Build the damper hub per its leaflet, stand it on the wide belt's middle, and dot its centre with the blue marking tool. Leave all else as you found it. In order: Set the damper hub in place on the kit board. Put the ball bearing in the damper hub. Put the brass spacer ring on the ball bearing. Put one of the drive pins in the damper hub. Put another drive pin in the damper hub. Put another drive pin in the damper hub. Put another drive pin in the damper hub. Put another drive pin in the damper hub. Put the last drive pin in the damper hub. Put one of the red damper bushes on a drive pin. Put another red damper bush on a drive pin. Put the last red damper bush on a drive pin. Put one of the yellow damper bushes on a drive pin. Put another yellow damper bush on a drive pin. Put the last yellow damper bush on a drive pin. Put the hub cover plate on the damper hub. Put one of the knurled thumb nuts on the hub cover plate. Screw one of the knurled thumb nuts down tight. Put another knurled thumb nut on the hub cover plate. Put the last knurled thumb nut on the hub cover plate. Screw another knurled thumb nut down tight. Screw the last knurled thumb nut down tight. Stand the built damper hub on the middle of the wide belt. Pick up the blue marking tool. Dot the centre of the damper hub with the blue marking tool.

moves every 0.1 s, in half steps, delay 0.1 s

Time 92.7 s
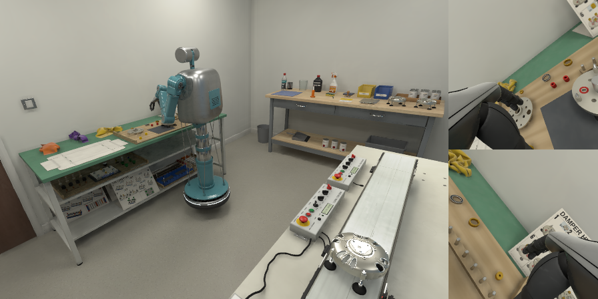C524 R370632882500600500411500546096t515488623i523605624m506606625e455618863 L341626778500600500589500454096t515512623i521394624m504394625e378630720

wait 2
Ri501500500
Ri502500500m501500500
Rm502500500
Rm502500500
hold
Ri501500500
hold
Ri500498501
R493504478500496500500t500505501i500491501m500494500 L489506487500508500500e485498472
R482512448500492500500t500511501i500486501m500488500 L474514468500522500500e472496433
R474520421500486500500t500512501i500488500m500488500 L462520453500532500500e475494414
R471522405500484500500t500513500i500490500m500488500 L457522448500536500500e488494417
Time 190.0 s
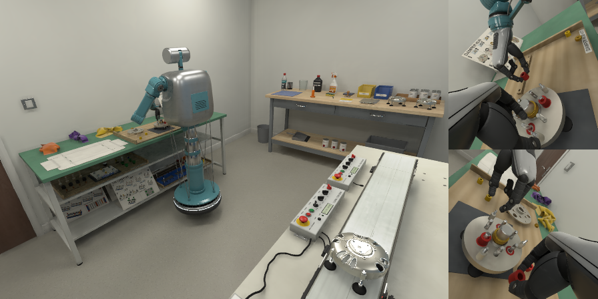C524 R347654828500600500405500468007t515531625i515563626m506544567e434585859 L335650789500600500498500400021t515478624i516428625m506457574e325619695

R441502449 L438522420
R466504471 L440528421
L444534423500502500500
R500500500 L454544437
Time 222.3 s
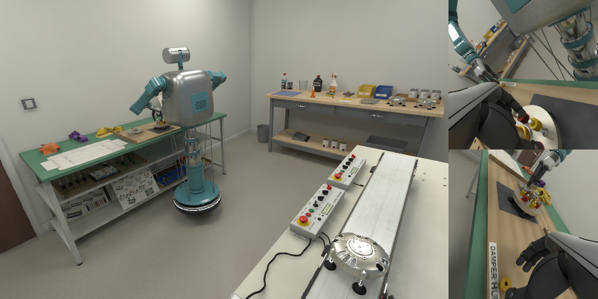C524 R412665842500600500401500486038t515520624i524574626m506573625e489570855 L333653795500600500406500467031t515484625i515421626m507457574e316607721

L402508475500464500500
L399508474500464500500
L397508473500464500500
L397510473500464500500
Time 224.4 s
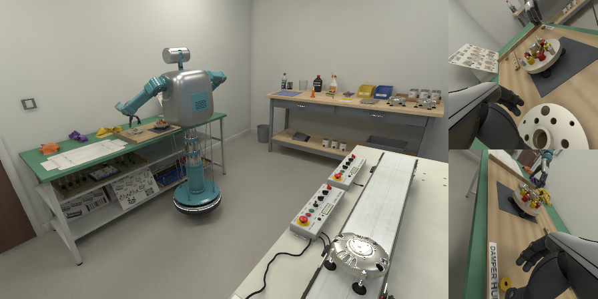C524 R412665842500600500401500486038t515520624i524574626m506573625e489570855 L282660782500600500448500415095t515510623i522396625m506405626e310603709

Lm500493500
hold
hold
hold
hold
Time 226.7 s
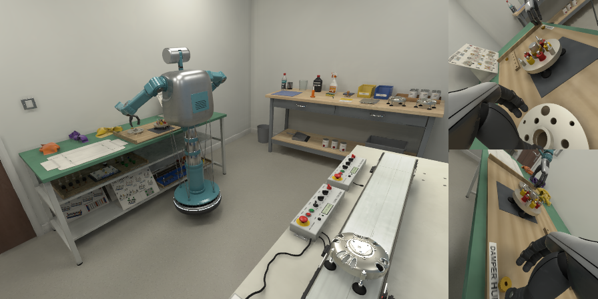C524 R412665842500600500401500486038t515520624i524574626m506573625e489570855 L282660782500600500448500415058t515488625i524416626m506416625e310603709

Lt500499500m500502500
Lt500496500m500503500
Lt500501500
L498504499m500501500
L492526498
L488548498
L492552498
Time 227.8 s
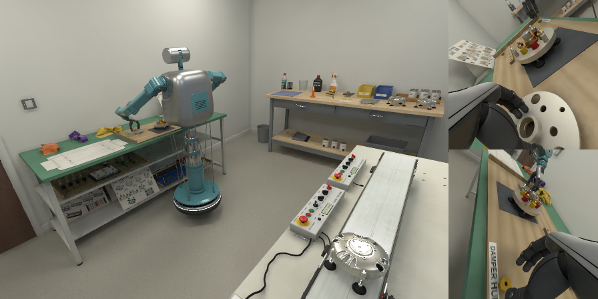C524 R412665842500600500401500486038t515520624i524574626m506573625e489570855 L280671781501600500448501415056t515489625i524417626m506418625e312604714

L500500500t500498500i500502500m500503500
Lt500495500i500505500m500505500
Lm500505500
Lt500496500i500505500m500505500
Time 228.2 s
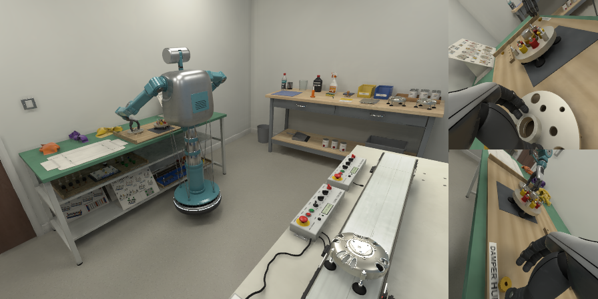C524 R412665842500600500401500486038t515520624i524574626m506573625e489570855 L280671782500600500449500414052t515487625i524420626m506420625e312604714

Lt500496500i500506500m500505500
Lt500496500m500501500
Lt500496500i500506500m500499500
Lt500495500i500501500
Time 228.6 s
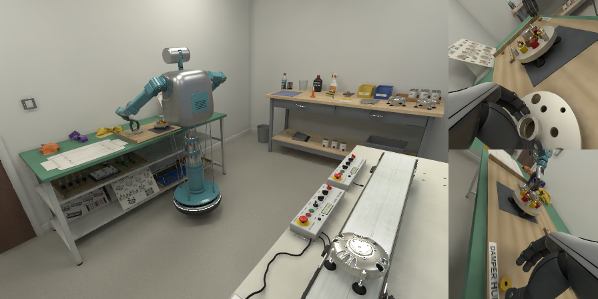C524 R412665842500600500401500486038t515520624i524574626m506573625e489570855 L280671782500600500449500414042t515482625i524426626m506425626e312604714

Lt500497499i500502499m500503499
Lt500492499i499505499m500506499
Lt501487497i499509498m500508498
hold
Lt501490498i499506499m500504499
L500490500
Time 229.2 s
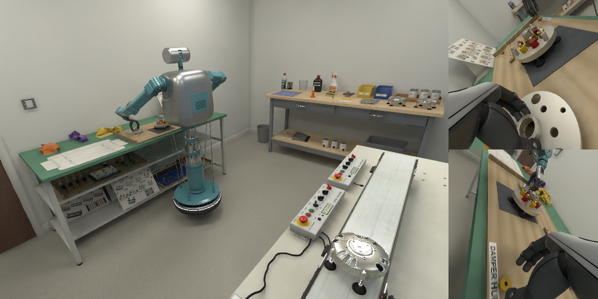C524 R412665842500600500401500486038t515520624i524574626m506573625e489570855 L280671782500600500449500414038t515479624i524427625m506426625e312604714

L502476501
L509448505500490500500e487494459
L521426511500480500500i500507499m500505499
L539428516500476500500t501488498
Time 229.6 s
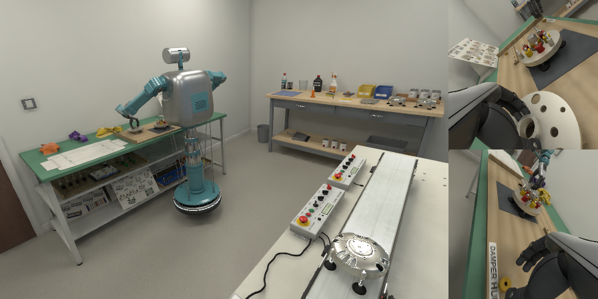C524 R411665842500600500401500486038t515520624i524574626m506573625e489570855 L281663782500600499453499412038t515480624i524427625m506426625e310604710

L551440523501472498500t501486497i499508498m500506498
R500500500 L562460528501468498500t501485497m500507498
L569474532501464498500t501484497i499510498m500508498
L579482535501462498500
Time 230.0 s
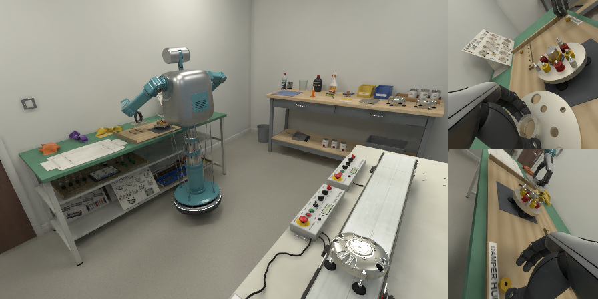C524 R412665842500600500401500486038t515520624i524574626m506573625e489570855 L293653787500600499473499404037t515479624i524428625m506426625e310604700

L584484538503462499500
L587486541503462499500
L587488541501462498500
L588488540500462500500
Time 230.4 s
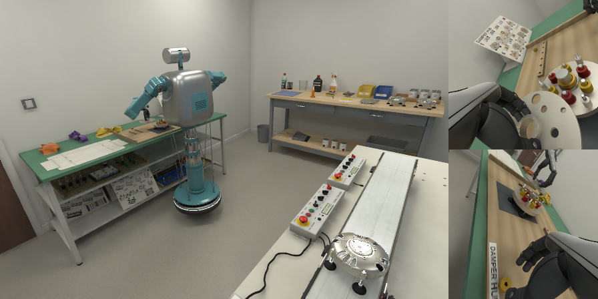C524 R412665842500600500401500486038t515520624i524574626m506573625e489570855 L310650796500600500501500400037t515480624i524428625m507427625e314610700

L584488538500462500500
L576490536500462500500
L569496532500462500500
L560502527500466500500
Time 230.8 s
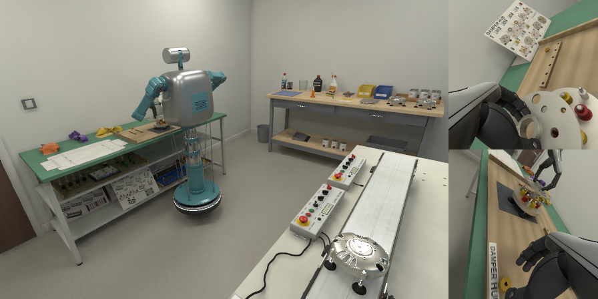C524 R412665842500600500401500486038t515520624i524574626m506573625e489570855 L328648803500600500529500404037t515480624i524428625m507427625e323617709

L551510523500472500500
L531508514500482500500
hold
hold
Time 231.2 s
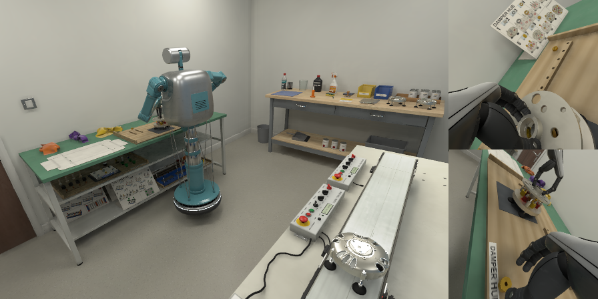C524 R412665842500600500401500486038t515520624i524574626m506573625e489570855 L337649807500600500546500411037t515480624i524428625m507427625e332622717

hold
hold
L502500501t502483496
L499502502500498500500
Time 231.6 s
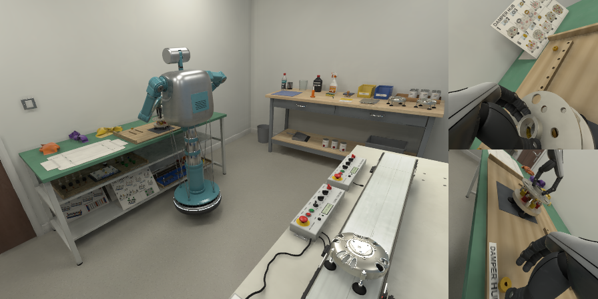C524 R412665842500600500401500486038t515520624i524574626m506573625e489570855 L336649807500600500546500411037t515480624i524428625m507427625e332622717

L499504502
L499504502
L500506500
L500508500
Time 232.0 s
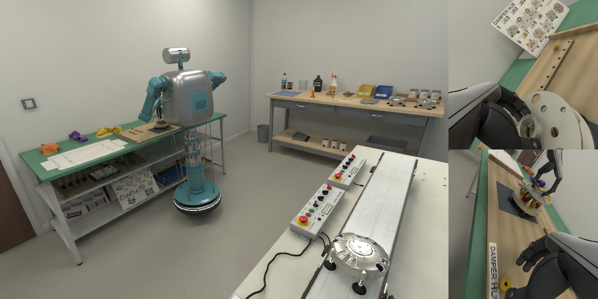C524 R412665842500600500401500486038t515520624i524574626m506573625e489570855 L336651808500600500546500411037t515480624i524428625m507427625e333623717

L500510500
L500512500
L501516498
L498520499
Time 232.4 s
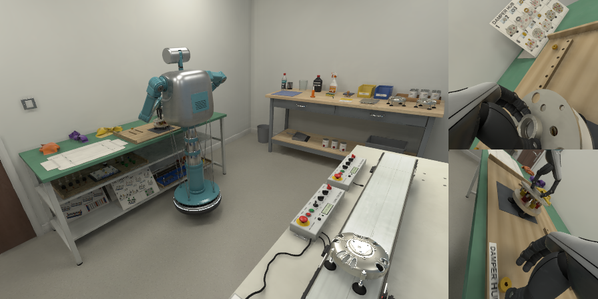C524 R412665842500600500401500486038t515520624i524574626m506573625e489570855 L337653808500600500546500411037t516480624i525428625m507427625e333623717

L497516501
L498520499
L496512498
hold
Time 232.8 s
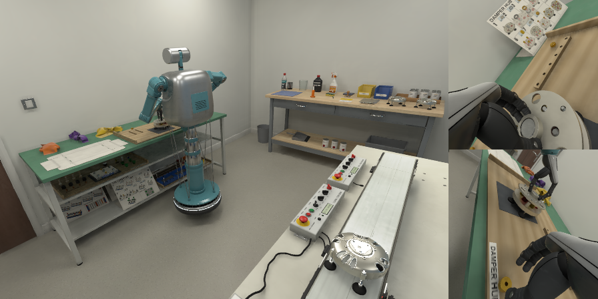C524 R412665842500600500401500486038t515520624i524574626m506573625e489570855 L337656808500600500546500411037t517480624i525428625m507428625e334624716

hold
R500524500500498500500
R500548500
R500552500
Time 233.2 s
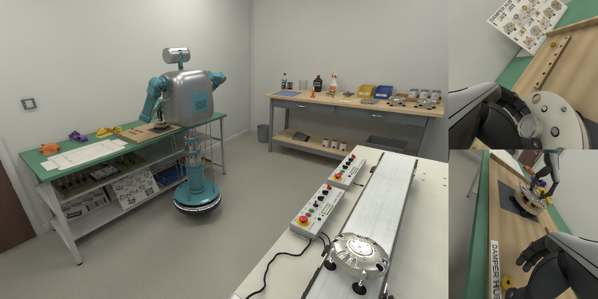C524 R412668842500600500401500485038t515520624i524574626m506573625e488571855 L337656808500600500546500411037t517480624i525428625m507428625e334624716

R500540500
R500522500
hold
hold
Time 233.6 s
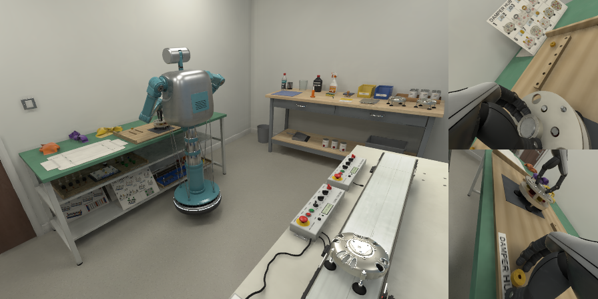C524 R412675842500600500401500485038t515520624i524574626m506573625e485576856 L337656808500600500546500411037t517480624i525428625m507428625e334624716

Rt500503500i500495499m500498500
Rt500505500i500493499m500495500
Rt500505500i500494500
Rt500504500i500496500m500495500
Rt500504500i500496500m500495500
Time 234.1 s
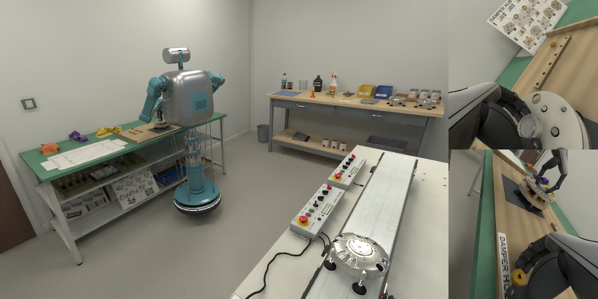C524 R412675842500600500401500485029t515524624i524568625m506569625e485576856 L337656808500600500546500411037t517480624i525428625m507428625e334624716

Rt500504500i500495500m500495500
Rt500504500i500495500m500495500
Rt500504500i500495500m500495500
Rt500502499i500499499m500499499 Lt500483497i498509498
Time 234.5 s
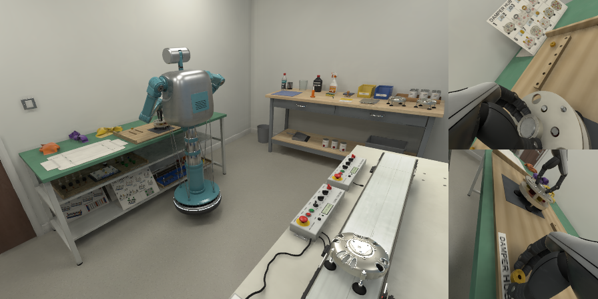C524 R412675842500600500401500485021t515528625i524563626m506564625e485576856 L337656808500600500546500411037t517480624i525428625m507428625e334624716

Rt500506498i499498499m500499499
Rt501511497i499497499m500497498
Ri499496499m500496498
Ri499494498m500495498
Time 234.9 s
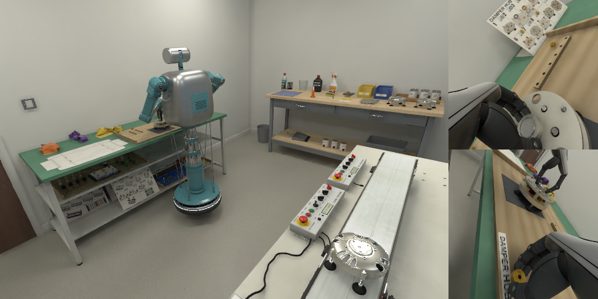C524 R412675842500600500401500485019t515529624i524563625m506563625e485576856 L337656808500600500546500411037t517480624i524428625m507428625e334624716

hold
hold
R498490499i499495499 L496502498t499492498i499505499m500503499
R498476499500498500500 Lt500499500i500501500m500501500
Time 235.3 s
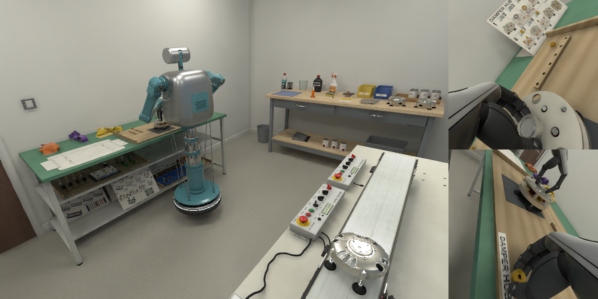C524 R412675842500600500401500485018t516529624i524562625m506563625e485576856 L337656808500600500546500411037t517480624i524428625m507428625e334624716

R489452499502492501500 Lt500501500i500499500m500499500
R476430494500484500500 Lt500501500i500498500m500498500
R451428485500476500500 L496502498t500502500i500498500m500498500
R425438479500472500500 L498496499t500502500i500497500m500497500
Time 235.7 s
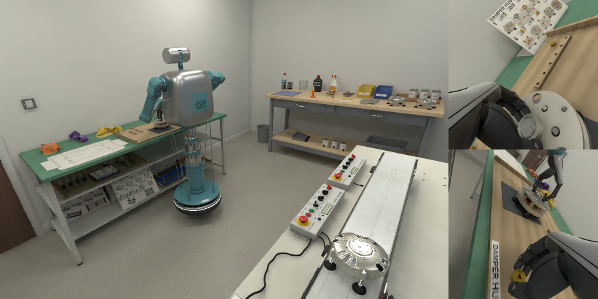C524 R409666842500600501402500479018t516529624i524562625m506563625e486570856 L337656808500600500546500411041t517482624i525426625m507426625e334624716

R408458474498472499500 L494474499500496500500t499506500i499492500m500494500
R399476474498472499500 L484454501500490500500t498497500i499502500m500502500
R395486472500474500500 L450466501500488500500t499493500i499505500
R393488471500476500500 L416492501500486500500t499497500i500502500m500501500
